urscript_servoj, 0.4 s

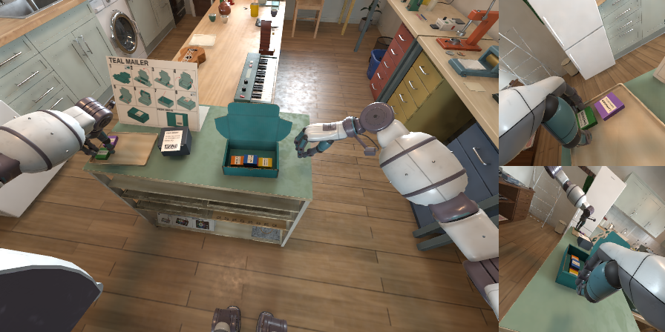R joints 45 41 -35 100 92 -68 -54, 622 -124 931, 3 26 -97, 11 96 26, 0, tips 21 50 152, 30 65 155, 6 63 154. L joints 43 65 -42 82 34 -89 110, 594 722 838, 0 0 -100, 12 -99 0, 52, tips 21 -22 153, 30 -94 154, 5 -94 154. Torso joints 537. Base. Head 8 55. Camera 139 10 1504, 57 8 -82, 14 -99 0
servoj([0.7800, 0.7229, -0.6102, 1.7511, 1.5976, -1.1942, -0.9373]) # right
rq_move(255) # right
set_thumb([0.021, 0.050, 0.152]) # right
set_index([0.030, 0.065, 0.155]) # right
set_middle([0.006, 0.063, 0.154]) # right
servoj([0.7423, 1.1414, -0.7276, 1.4349, 0.5955, -1.5546, 1.9276]) # left
rq_move(145) # left
set_thumb([0.021, -0.022, 0.153]) # left
set_index([0.030, -0.094, 0.154]) # left
set_middle([0.005, -0.094, 0.154]) # left
set_torso([0.537])
set_base([0.000, 0.000, 0.0000])
set_head([0.1413, 0.9609])

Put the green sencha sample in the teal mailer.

servoj([0.7792, 0.7238, -0.6095, 1.7526, 1.5981, -1.1937, -0.9372]) # right
set_thumb([0.022, 0.052, 0.152]) # right
set_index([0.031, 0.063, 0.154]) # right
servoj([0.7370, 1.1343, -0.7293, 1.4258, 0.5908, -1.5448, 1.9301]) # left
rq_move(144) # left
set_thumb([0.021, -0.022, 0.154]) # left
set_middle([0.005, -0.093, 0.154]) # left
set_head([0.1396, 0.9590])
